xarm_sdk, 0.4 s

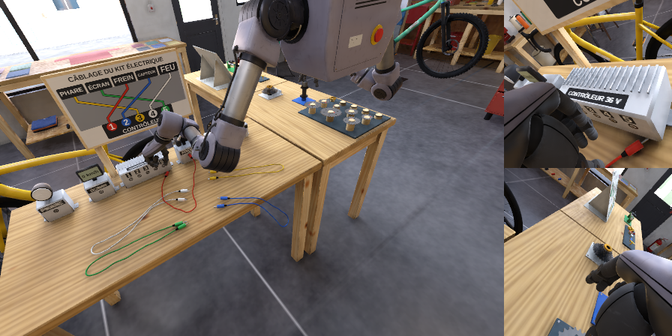R 401 -329 214, 0 2 -100, 100 0 0, 96, tips 15 -12 123, 26 105 124, 5 106 125, -16 106 122, -40 102 103. L 394 529 97, 1 -2 -100, -60 -80 1, 22, tips 15 -28 124, 22 -66 126, 5 -65 126, -11 -40 66, -27 -38 59. Base. Camera -482 619 672, 66 -40 -63, -57 -82 -7
right.set_servo_cartesian([400.6, -329.3, 214.0, -179.8, -1.4, 89.8])
right.set_gripper_position(850)
right.move_thumb(15.0, -12.0, 123.1)
right.move_index(25.9, 105.4, 124.4)
right.move_middle(5.0, 106.3, 125.3)
right.move_ring(-16.1, 106.2, 121.7)
right.move_little(-39.7, 102.0, 103.2)
left.set_servo_cartesian([393.5, 529.1, 97.3, 179.7, -1.2, -36.6])
left.set_gripper_position(197)
left.move_thumb(14.7, -28.4, 124.4)
left.move_index(22.1, -65.9, 125.8)
left.move_middle(5.0, -65.3, 125.6)
left.move_ring(-11.3, -40.0, 65.8)
left.move_little(-27.0, -37.6, 59.3)
base.move(0.0, 0.0, 0.0)

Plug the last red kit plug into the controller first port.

right.set_servo_cartesian([400.0, -330.3, 214.1, -179.8, -1.4, 89.8])
left.set_servo_cartesian([392.9, 528.1, 96.8, 179.7, -1.1, -36.6])
left.move_thumb(14.6, -28.5, 124.4)
left.move_index(22.3, -66.5, 125.9)
left.move_ring(-11.4, -39.9, 65.5)
left.move_little(-27.1, -37.8, 59.1)
base.move(5.1, 17.4, 0.2)
